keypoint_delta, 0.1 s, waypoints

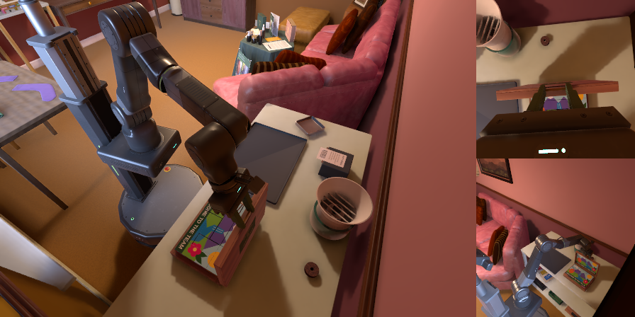R 16 531 267, 33 93 -18, -48 0 -88, 40. Base. Camera 768, 0 76 65, 100 0 0

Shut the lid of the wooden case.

R443507531490504502493504510 B500500500
